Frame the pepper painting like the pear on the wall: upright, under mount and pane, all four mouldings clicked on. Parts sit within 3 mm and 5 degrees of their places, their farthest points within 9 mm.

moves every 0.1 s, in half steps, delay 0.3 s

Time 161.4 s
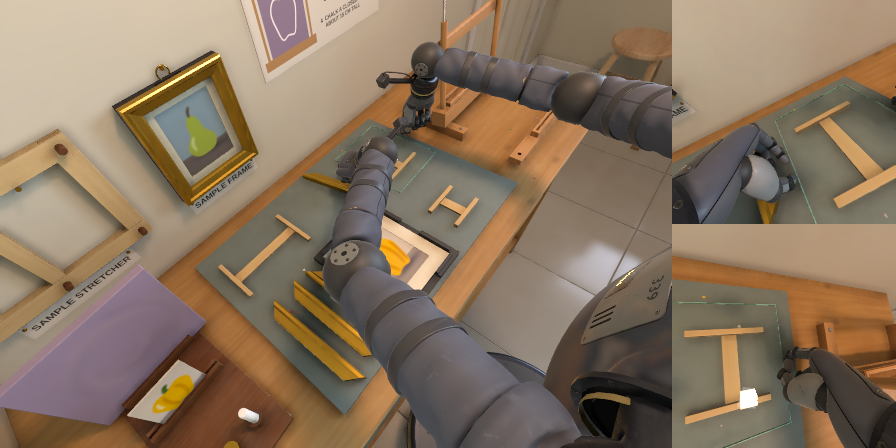C554 R536660435507588452488548587000t533578594i529611621m505540564r490537558l478538555e604606392 L500666411516597519576500435007t515469624i515438626m506457575r490460566l478461559e497605307

R495490496 L505490504i500501500
R496476494i503494502 L506476502
R496464494 L504462501
R496462488i504493503 L504460495t502499500i500501499
R497470480499494504500 L506468485
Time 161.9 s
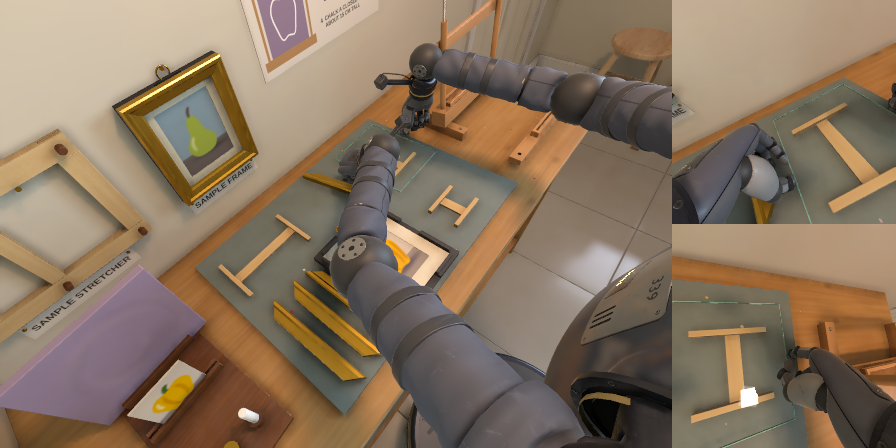C554 R536659434507588453489548587000t533578594i527614619m505540564r490537558l478538555e604606392 L500665412516597519576500435007t514469624i515437626m506457575r490460566l478461559e497604307

R499484457498486506500i504492503e531502503 L502480462e451496471
R501494432497480507500i504490503e544512502 L498490437501502498500i500501500e435502451
R500498410496474509500i505490503 L497496413t503499500e427512433
R501498397496472511500i505490503 L498498399e427512423
R500500393497470514500 L497498396e432508420
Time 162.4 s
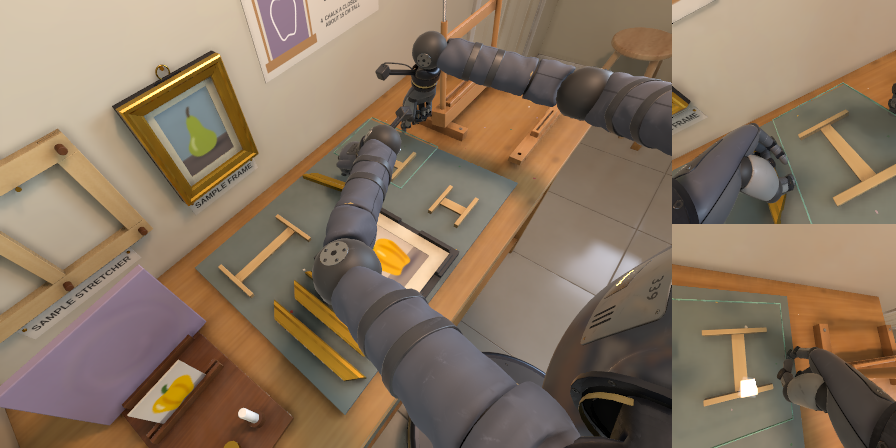C554 R536652429507588453484547587000t533578594i527613620m505540564r490537558l478538555e610606393 L500658406515597519576500435006t514469624i515438625m506456575r490460566l478461559e487603301

R500502393497468514500 L497498396501504498500t504500500
R500502393496468511500i505493502 L497498396
R500502393496468511500 L497496396t505500500
R500502393495468513500i506495502 L497496396498502499500e459498418
R500502395495468513500i506496501 L497498396e462492415
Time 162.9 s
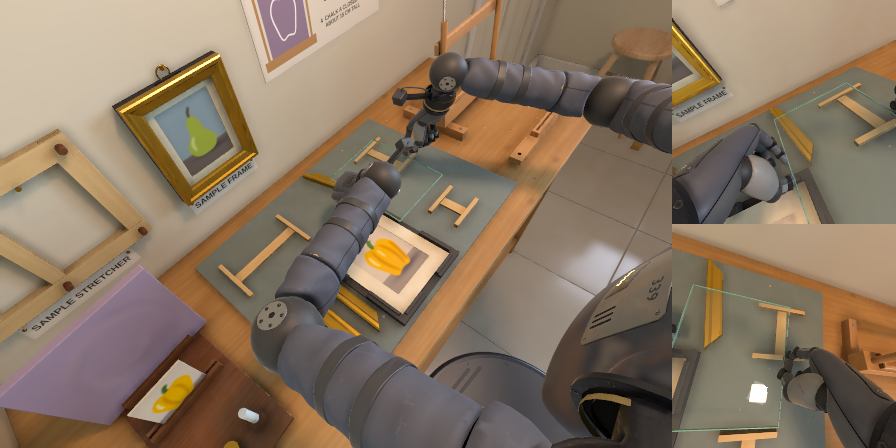C554 R538652404510589455460545580000t533578594i527608622m505540564r490537558l478538555e622611391 L497658379516597519576501434006t513469624i515438625m506456575r490460566l478461559e469606279

R499502397495470513500i507498501 L497498396501504498500t506499500
R499504397496470511500i506497501 L499498397
R498504400496470511500i506498500 L497498402
R498504411496472511500i506500499 L498500411t506499500
R499510435496478509500 L499506435t507499500e491490439
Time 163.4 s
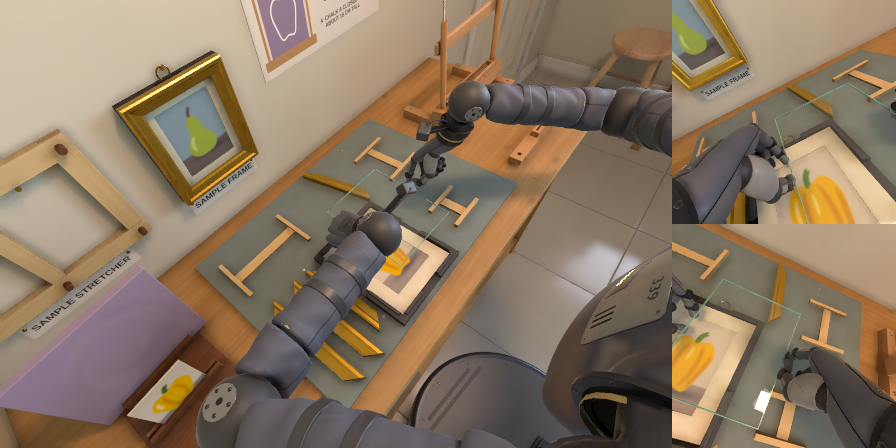C554 R538653378512589456438542567000t533578594i528606623m505540564r490537558l478538555e627616388 L495658350516597519575500433006t514469624i515438625m506456575r490460566l478461559e460605254

R501514460498484506500 L499510459500502500500
R499512480i506502499 L501510481
R497506490i505503499 L502506494t507498500
R498502495i504504498
hold
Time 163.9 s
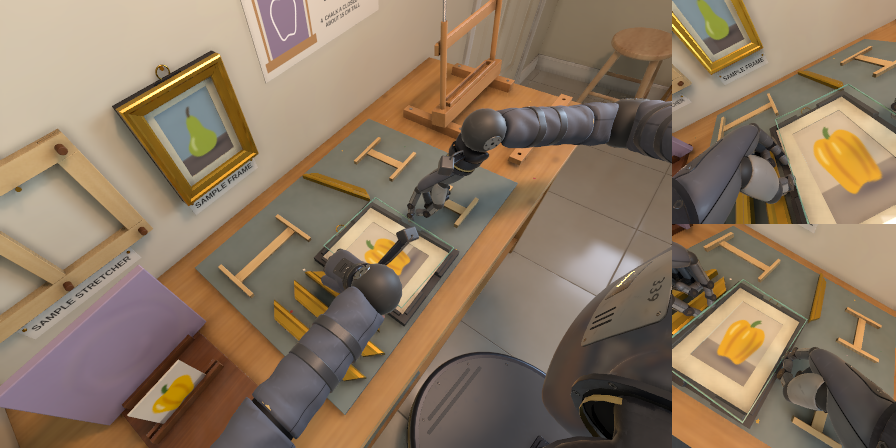C554 R539656362515589457425538555000t533578594i530606623m505540564r490537558l478538555e628619386 L493660332516597519574500433006t515469624i515438625m506456575r490460566l478461559e458604239

Ri503503499
hold
hold
R496502500499494502500 L503500503500498500500
R492506503499492502500i503501499 L502504501500494500500t505499499
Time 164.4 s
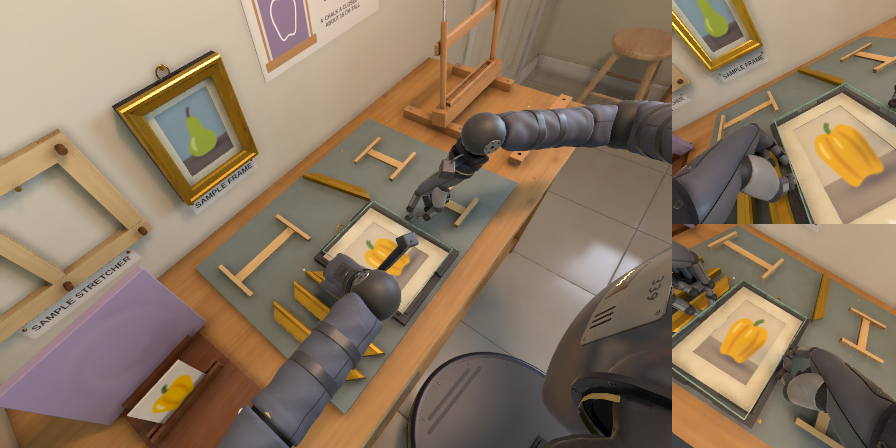C554 R539657362514589457425538554000t533578594i530611621m505540564r490537558l478538555e628619386 L493661331517597518574500433006t516469625i515438625m506456575r490460566l478461559e458604239

R493514502497492501500 L502510501
R494518500i503500500 L502514501501498498500
R496514499499496502500i502498500 L502512501t504499500i500499500
R499508497 L502508501t502500500i500501500
R501504498i502498500 Lt499500500m500500499
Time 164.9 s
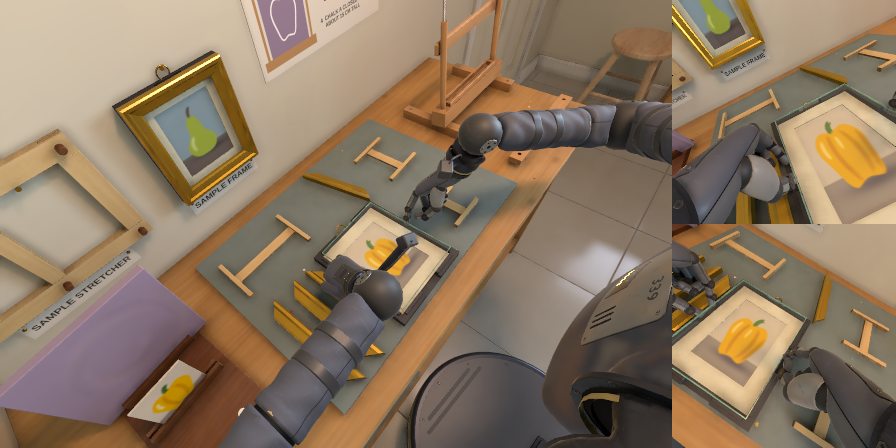C554 R538659363516589457424538552000t533578594i530612620m505540564r490537558l478538555e628620386 L493663331516597518576500435006t516469624i515438625m506456575r490460566l478461559e458605239

R503502499 L500502500m500500498r500500499l501500499
R502500501i502498501
R502500501 L499502497
R501500503i501498501 L499500497m500500499r500500499
L499498497
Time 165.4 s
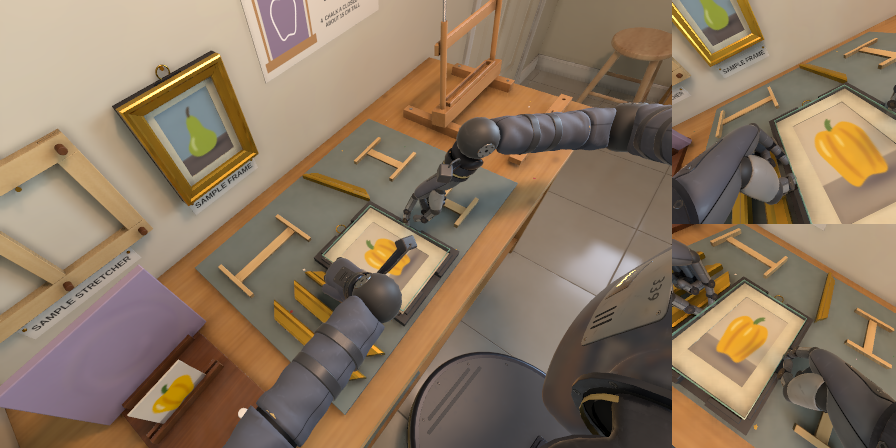C554 R538660363515589457423538551000t533578594i530611621m505540564r490537558l478538555e629620385 L493664331517597519576500435006t515469624i515439625m506456573r490460565l479461559e459606239

R503500503i500499501 L498498495i500499500
R503498503 L494498493t500501500i500498500m500500501r500500501l500500501
R503488503i499500500 L496488494i500497500m500500502
R502476501i498501499 L499476497
R500460500 L500460500r500500501
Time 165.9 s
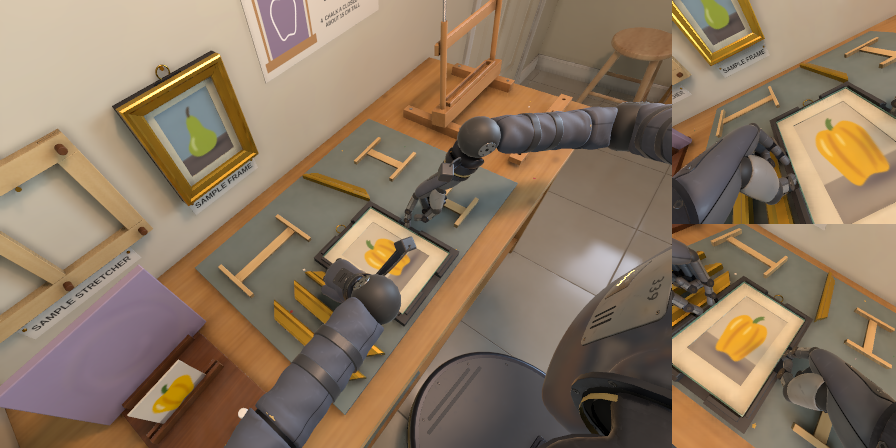C554 R539660364515589457423538551000t533578594i531609622m505540564r490537558l478538555e630620386 L492664330517597519576500435006t515469624i516439625m506456572r490460565l479461558e459606238

R500452500 L500452500e490474503
R500464500 L500464500
R500484500 L500484500
R500496500
hold
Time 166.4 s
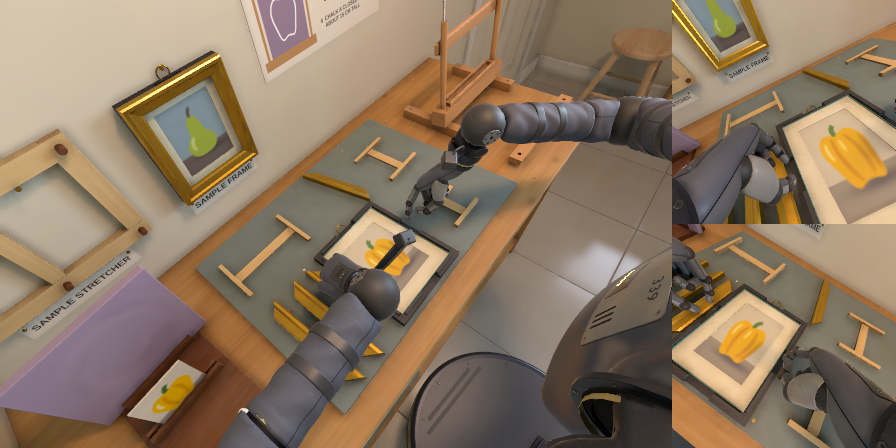C554 R539652364515589457422538551000t533578594i529610621m505540564r490537558l478538555e628617388 L492655330517597519576500435008t515470624i516437625m506456574r490460566l479461559e457601238

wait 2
Lt500505502i499493502
Lt500518503i499480503
Lt500531501i499467500
Lt500535498i500466497
Lt500526496
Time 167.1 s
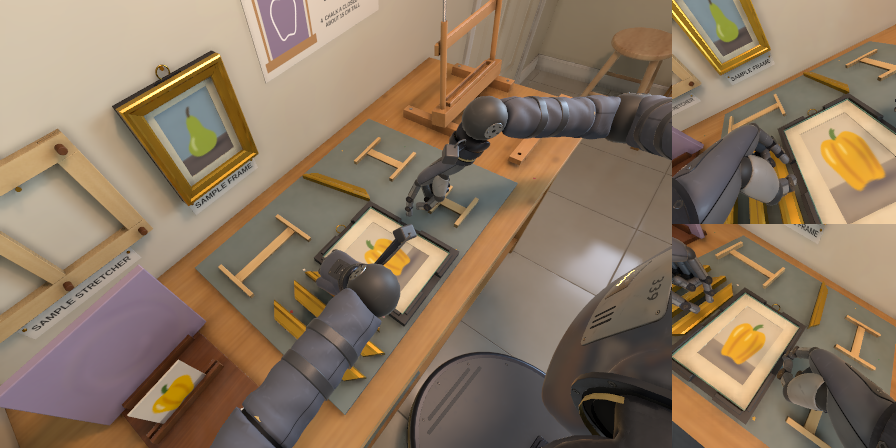C554 R539651364516589457422538551000t533578594i529610621m505540564r490537558l478538555e628617388 L492654330517597519576500435013t515473625i515433627m506456574r490460566l479461559e457601238

Li501489497
hold
hold
Lt500501500
Lt500489502i500512502
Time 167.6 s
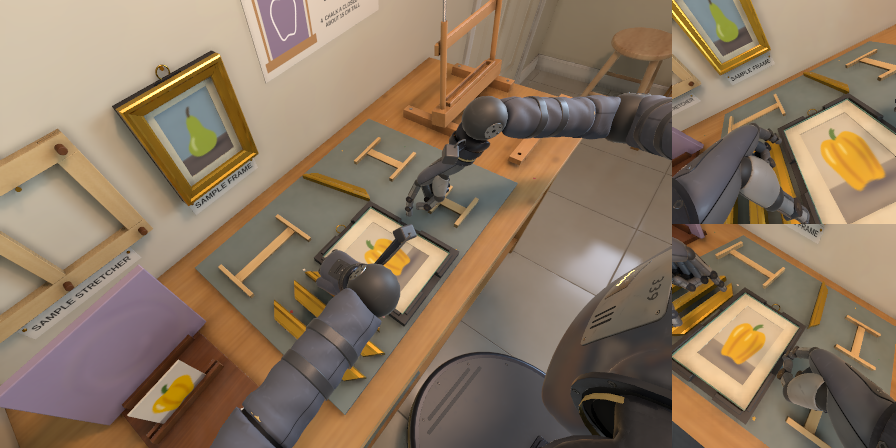C554 R539651364516589457423538551000t533578594i529610621m505540564r490537558l478538555e628617388 L492655330517597519576500435070t515511623i515395624m506456574r490460566l479461559e457601238

Lt500484500i499518497
Li500516496
Lt500490494i500513486
Lt501490488i501512486
Lt501489485i501510489
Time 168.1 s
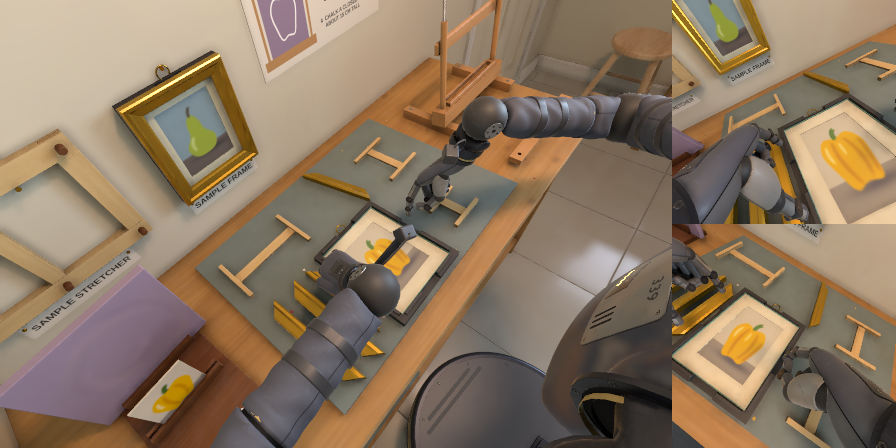C554 R539651364516589457422538551000t533578594i529610621m505540564r490537558l478538555e628617388 L492655330517597519576500435051t515499624i515410623m506456574r490460566l479461559e457601238

Lt501490487i501503495
Lt500495494i500502499
Lt500497498
Li500501500
L500500500500498500500
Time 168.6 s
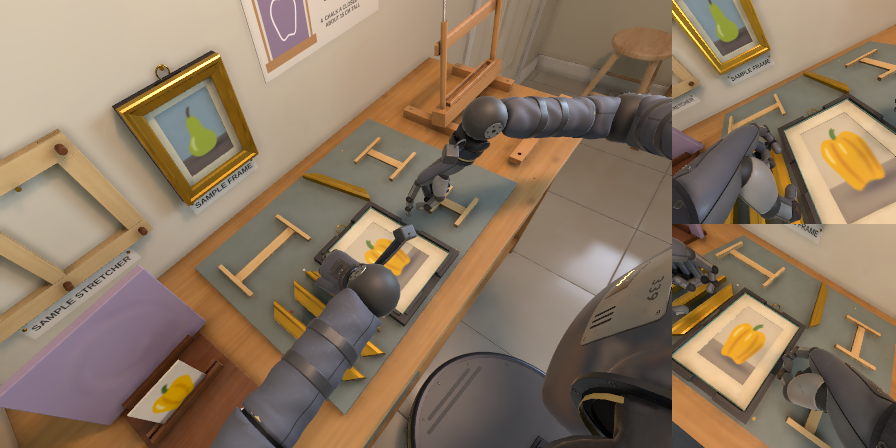C554 R539651364516589457423538551000t533578594i529610621m505540564r490537558l478538555e628617388 L492655330517597519576500435028t516483608i516424608m506456574r490460566l479461559e457601238

L499500497499494502500
L495500492496488505500
L489500483491472507500
L484502475484458509500
L478504468479446511500
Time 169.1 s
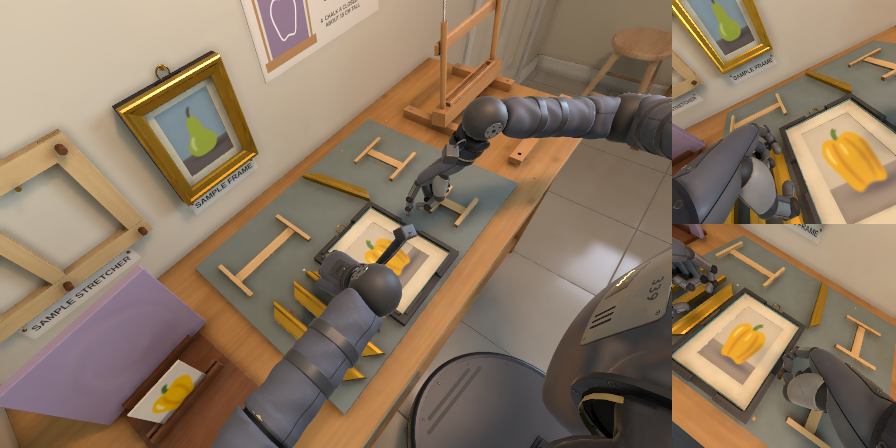C554 R539651364516589457423538551000t533578594i529610621m505540564r490537558l478538555e628617388 L491655329514597518579500438025t516481607i516425608m506456574r490460566l479461559e457601239

L473504464475438510500e509514559
L471504463472436506500e509506559
L471504465471436504500e503482559
L471506465470436501500e493446562
L469504464470436499500e489426556
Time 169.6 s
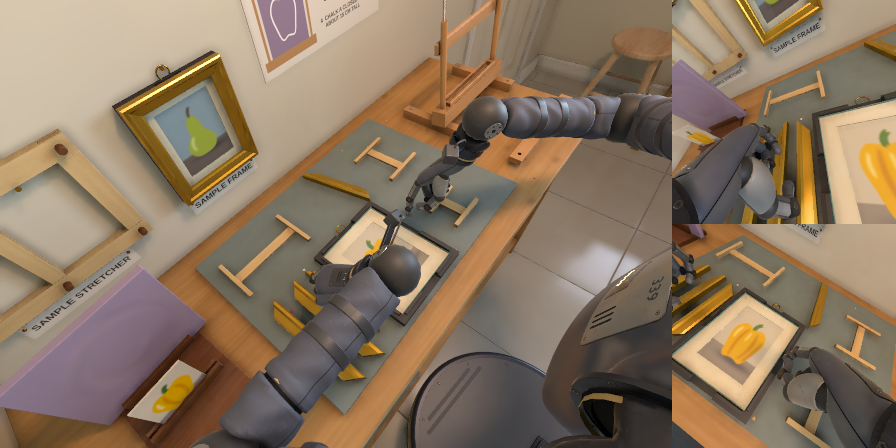C554 R539651364516589457423538551000t533578594i529610621m505540564r490537558l478538555e628617388 L484656320501600503599499483025t516481607i516425608m506456574r490460566l479461559e459605251

L465502463472434496500e491430539
L466502461473434492500e494448521
L466504461475436488500e495466507
L467506464478440485500e496480499
L469512469482448486500e496480499
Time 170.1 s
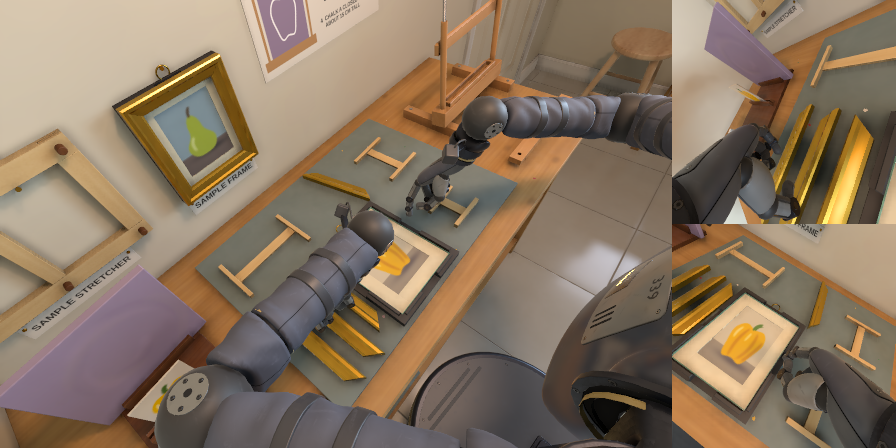C554 R539651364516589457422538551000t533578594i529610621m505540564r490537558l478538555e628616388 L476657310510597480591500542025t516481607i516425608m506456574r490460566l479461559e457590263

L478520474485460488500e497482501
L487524484492476493500e500488506
L494522493497490497500e502496507
L499514497
hold
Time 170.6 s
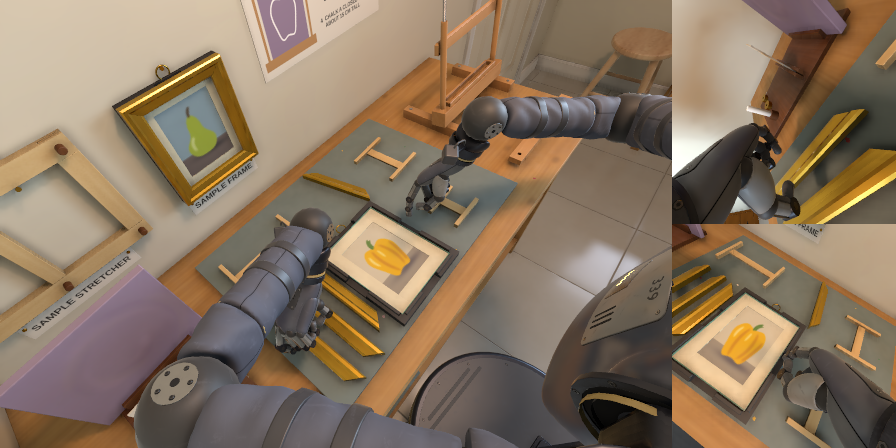C554 R539651364516589457423538551000t533578594i529610621m505540564r490537558l478538555e628617388 L470661302531592474565500576025t516481607i516425608m506456574r490460566l479461559e457585263

hold
hold
L498502499
L497508497e499492502
L498520495e501490509
L495526496e503498510
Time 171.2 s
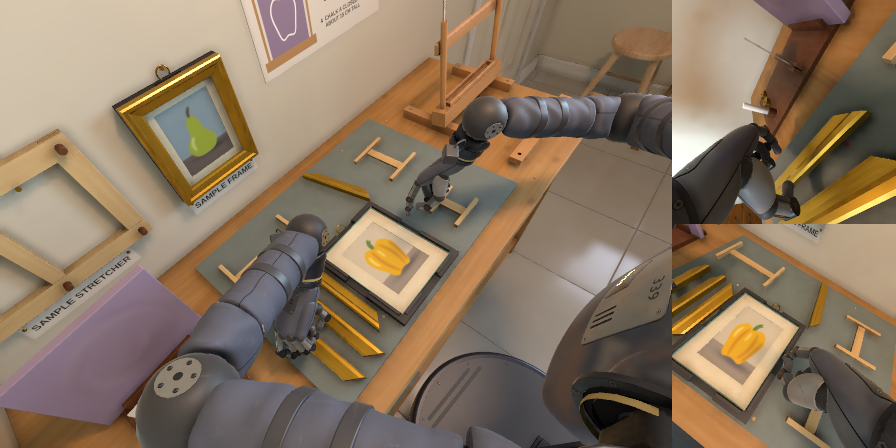C554 R539651364516589457423538551000t533578594i529610621m505540564r490537558l478538555e628616388 L470663302531591474565500576025t516481607i516425608m506456574r490460566l479461559e457586263

L495522496
L494516493
L495514492
L495514492t501500500
L496512494
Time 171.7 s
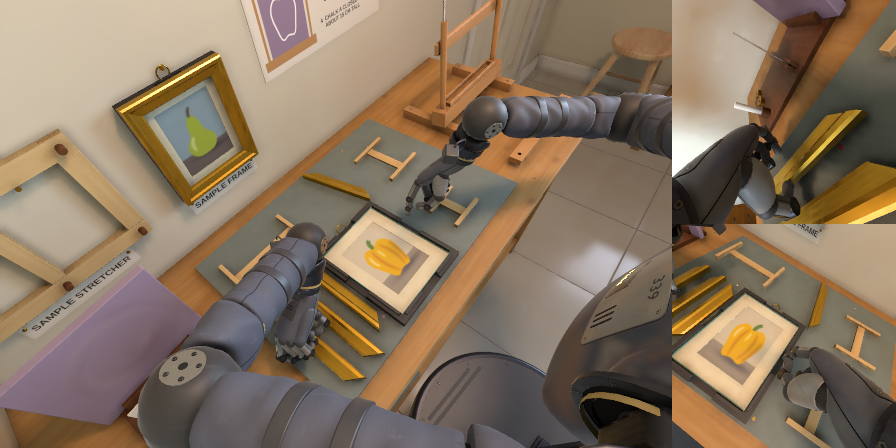C554 R539651364516589457422538551000t533578594i529610621m505540564r490537558l478538555e628616388 L469668300531591474565500576026t516481607i516425608m506456574r490460566l479461559e457585264

Lt501496500i501504500
Lt501488499i502512500
L500500500
Lt500492500i501511500
Lt499504500i500501499
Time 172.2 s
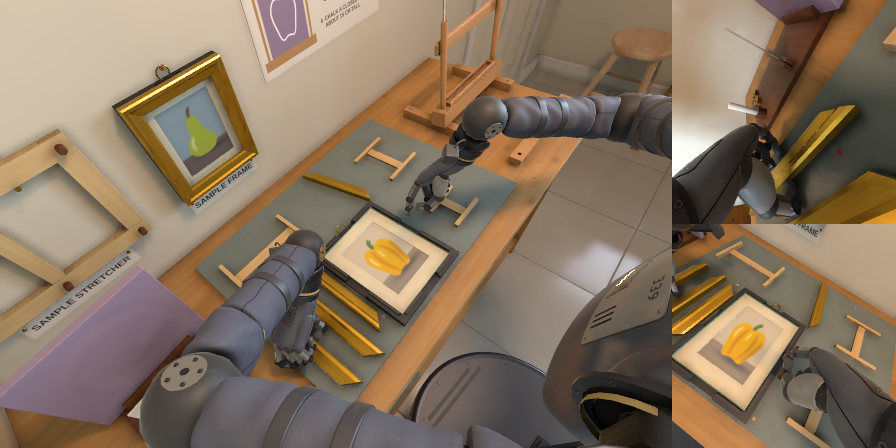C554 R539651364516589457423538551000t533578594i529610621m505540564r490537558l478538555e628616388 L468670299531591474565500576020t517478607i517429608m506456574r490460566l479461559e457587263

Lt499503499i500503498m500500498r500500498l500500499
Lt500499498i501504497m500500497r500500497l500500497
Lm500500497
Lt501493498i501506499m500500497r500500497
Lt500496499i500505500m500500497r500500497l501499498
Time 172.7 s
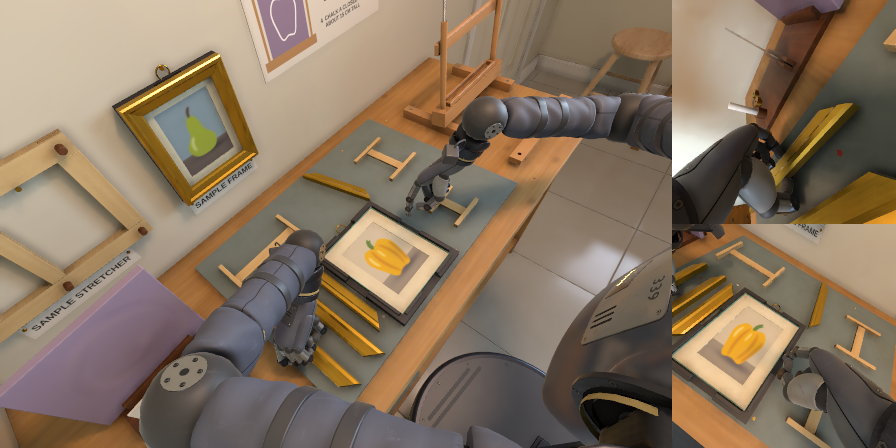C554 R539651364516589457423538551000t533578594i529610621m505540564r490537558l478538555e628616388 L468670299531591474565500576016t517477606i518435607m506456573r490460565l479461558e457587263

L500498500t500499499i500504500m500500497l501499498
L501490498t500499499m500500497r500500497l500499498
L501478498m500500497r500499498l500500498
L500460500i501504498e495468496
L500450500e496454500
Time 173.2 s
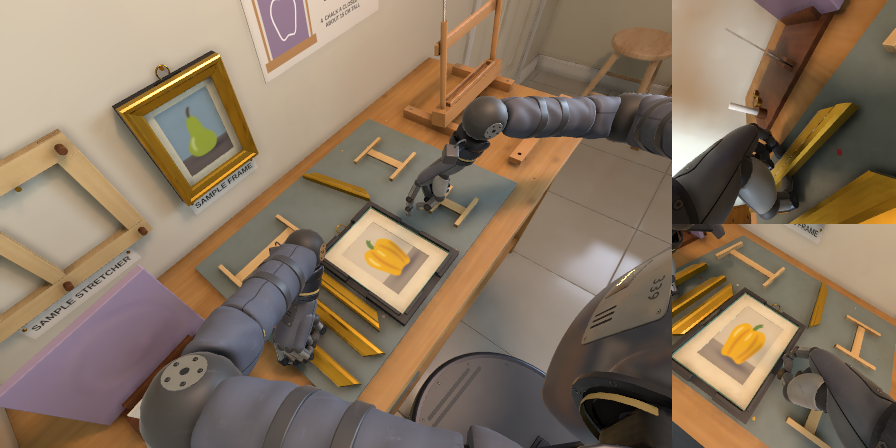C554 R539651364516589457423538551000t533578594i529610621m505540564r490537558l478538555e628616388 L468670299531591474565500576015t517475607i517434609m506456568r490460561l479460555e457586263

L501456503500506500500e497458501
L504468506500516500500e501472509
Re501494503 L509482514498534499500
L516494521498550499500
L522498528500562500500
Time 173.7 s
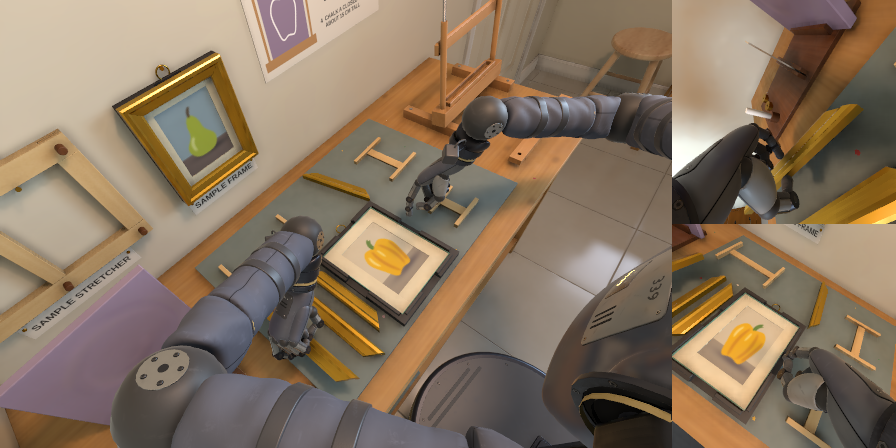C554 R539651364516589457422538551000t533578594i529610621m505540564r490537558l478538555e628617388 L468659299530591472569500573015t517475607i518434608m506456566r490459559l479460553e456577263

L523500528500568500500m500500501
L523500530502572501500
L523500528500572500500t500498499i501505498m500499500r499499499
L524500526500572500500t500497499m500499498l500499499
L524498526500572500500i501506497r500499498
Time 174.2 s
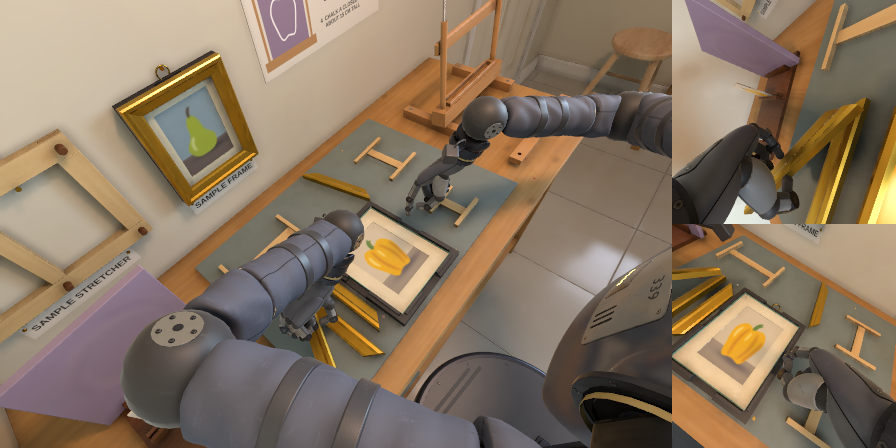C554 R539651364516589457422538551000t533578594i529610621m505540564r490537558l478538555e628616388 L473658306510591460597500524015t517475607i518434608m506456567r490459559l479460553e459574271

L525500525501570498500t500496498i501507497m500500498r500499498l500499498
L525500525503570499500i501508496m500500498r500499498
L525498525503572499500
L523500524500572500500e496492488
L521500523500570500500e484514464
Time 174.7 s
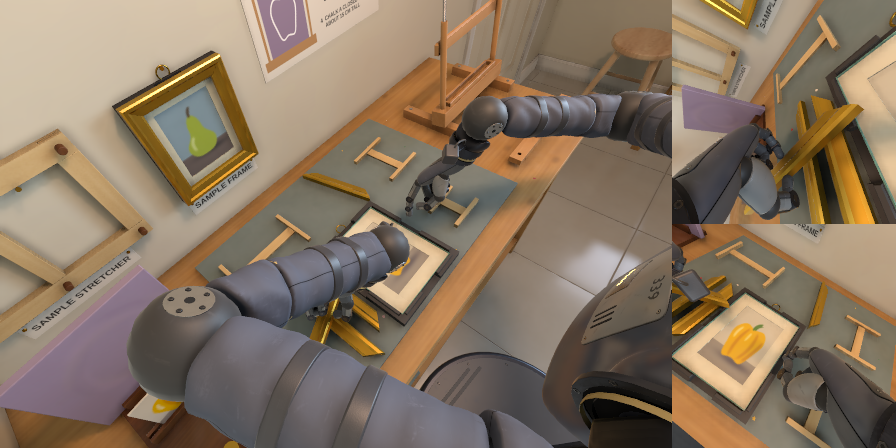C554 R539651364516589457422538551000t533578594i529610621m505540564r490537558l478538555e628616388 L478658313483591463591500458015t518475607i518434609m506455564r490458557l478459552e460570274

L521500523501570498500e478532445
L522498521503572499500e476532433
L520500521503572499500e479526432
L519498522501572498500e485514434
L519500522500572500500e486508437
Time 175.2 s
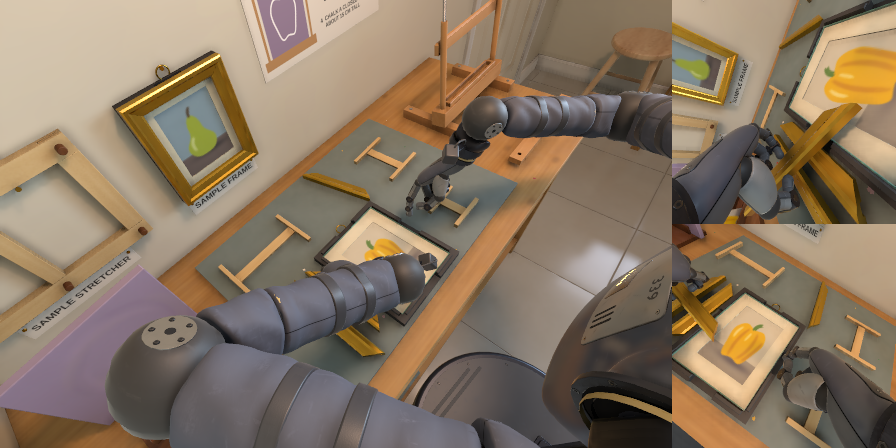C554 R539651364516589457423538551000t533578594i529610621m505540564r490537558l478538555e628616388 L484658320464591481544499410015t518475607i517434608m506455563r490457556l478459551e456574264

L517500522503572499500e490502443
L517500522501570498500e492498448
L516500521501570498500e497490463
L515502523501568498500e498482478
L511504521501560498500e500482494
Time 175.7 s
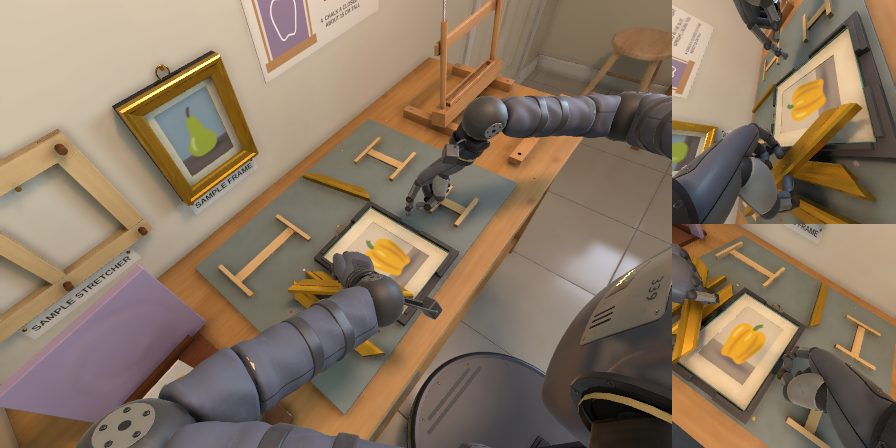C554 R539651364515589457422538551000t533578594i529610621m505540564r490537558l478538555e628616388 L489658328460591508479499402015t518475607i517434608m506455563r490457556l478459551e453575249

L509508516501546498500e501476509
L505514508501528498500e501486513
L503514503500514500500t499497498i501507497
L502510501t499499499i501505498
L500504500t499500499i501504498m500500501r500500501l500500501
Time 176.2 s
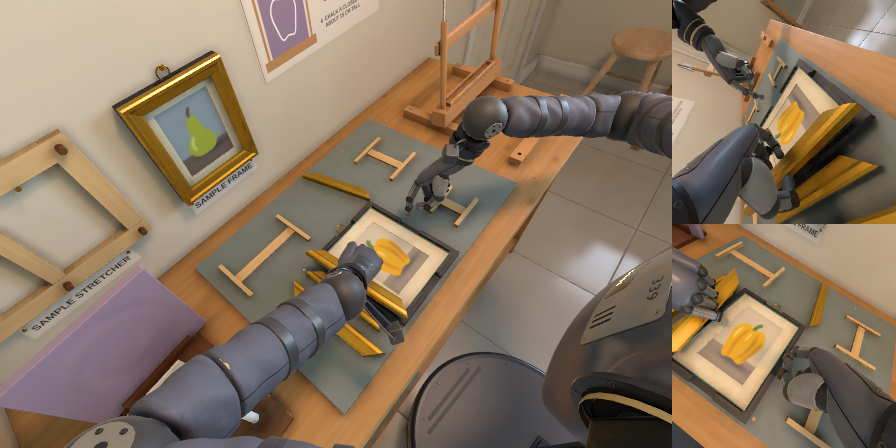C554 R539651364516589457422538551000t533578594i529610621m505540564r490537558l478538555e628616388 L492660333469591526436500423015t518475607i517434608m506455563r490457556l478459551e453570248

Lm500501502r500501502l501501502
Lt499499499m500501503
L500500500501500498500
L499504502498500495500
L499508502495500492500
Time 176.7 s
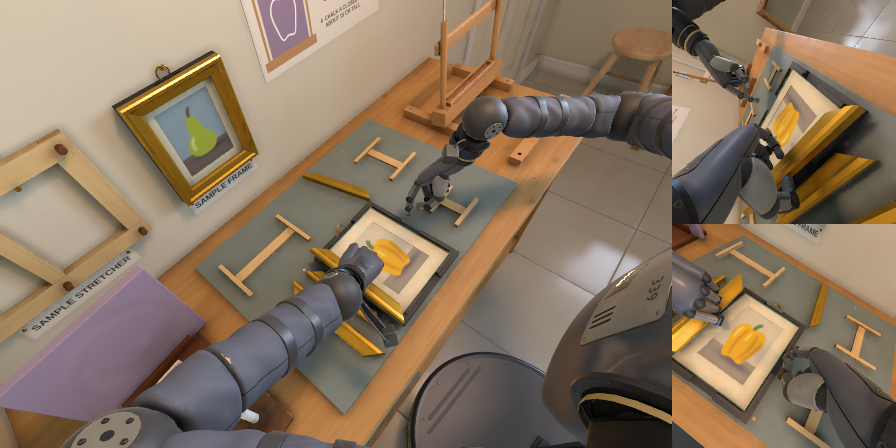C554 R539651364516589457422538551000t533578594i529610621m505540564r490537558l478538555e628616388 L493661333469591527434500425015t517476607i518435608m506456565r490458558l479459553e453571249

L500514504492502488500
L500516504492502486500
L500512504495502492500
L501510503
L502510501
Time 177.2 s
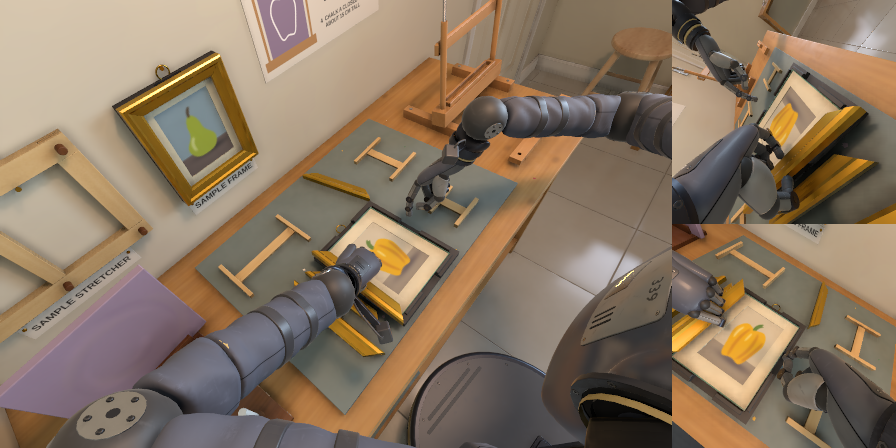C554 R539651364516589457422538551000t533578594i529610621m505540564r490537558l478538555e628616388 L493664334477595523433502425015t517475607i518435608m506456566r490458558l479460553e454568253

L500514500
L498512499
L498510499i500503499r500500501
L498506499t500499500i500501500r500500501
L498498499t500501500i500499500r500500499
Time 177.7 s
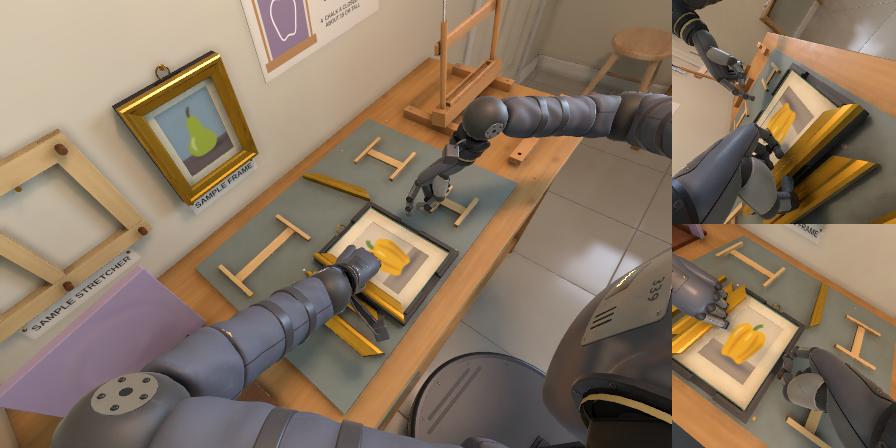C554 R539651364516589457422538551000t533578594i529610621m505540564r490537558l478538555e628616388 L493667334479595522433502426015t517475607i518434607m506456566r490458558l479460553e454569255

L500490500t500503500i500498500r500500499
L500484500t500504500i500497500
L502476501t500505501i500496500
L505474504t499504500i499493500m500500504r500501503l500500502
L513482511t499502500m500500506r500501504l500500503
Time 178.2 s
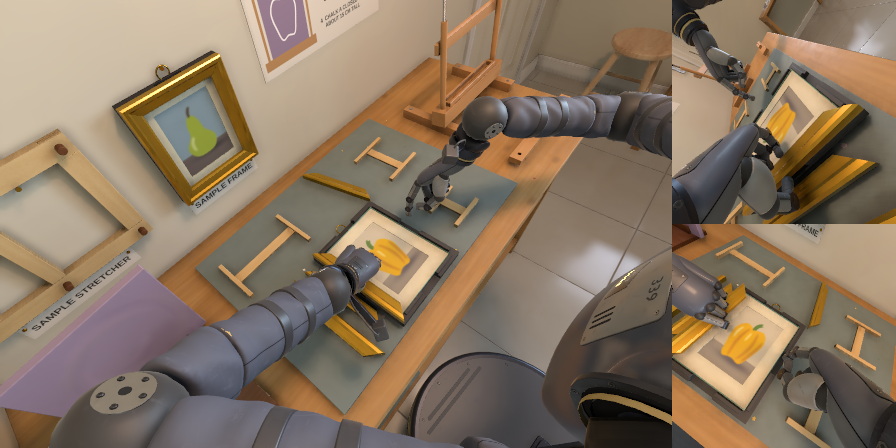C554 R539651364516589457423538551000t533578594i529610621m505540564r490537558l478538555e628616388 L493665334479595522433502426019t517478607i518432607m506456566r490458558l479460553e455568255

L520494516m500500506l500501503
L516502515m500500504r500500503l500500503
L506506507l500500502
L502514501r500500502l500500502
L501520498m500500501r500500502
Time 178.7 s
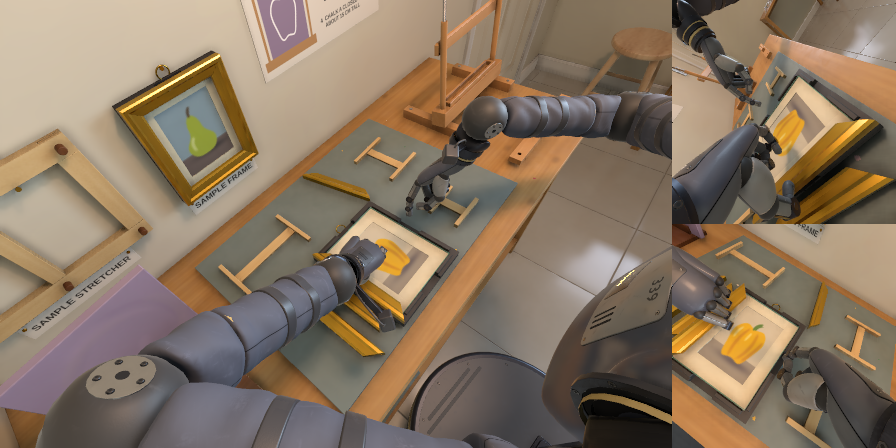C554 R539651364516589457423538551000t533578594i529610621m505540564r490537558l478538555e628616388 L496662337479595521433502426025t516482607i517425608m506456573r490459563l478460557e455565258

L500520500t501500500
L499524502r500500502l500500501
hold
L499522502t503501501l501501501
Lt504501501
